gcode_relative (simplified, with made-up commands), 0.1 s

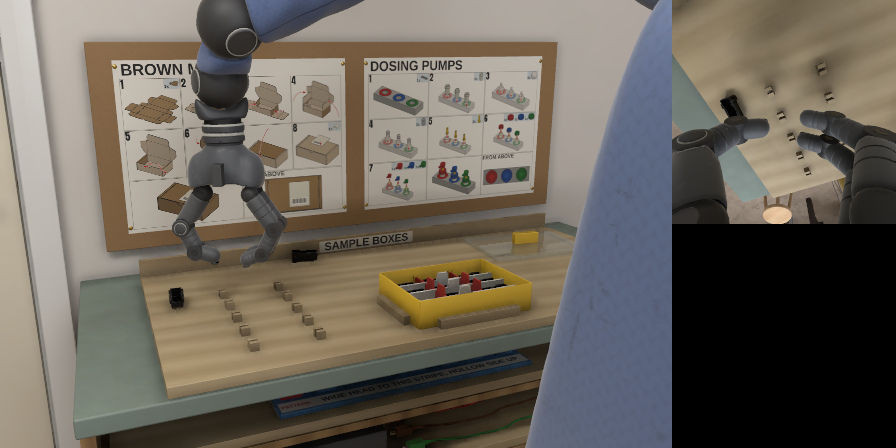R 741 199 84, -2 0 -100, -51 -86 1, 34, tips 0 -29 159, 15 28 161, -15 27 160. Base. Camera -125 426 364, 88 -41 -25, -42 -91 -1

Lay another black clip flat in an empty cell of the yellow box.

G91 G1 X8.1 Y15.1 Z-1.5 A0.1 B0.0 C4.1 S33.9
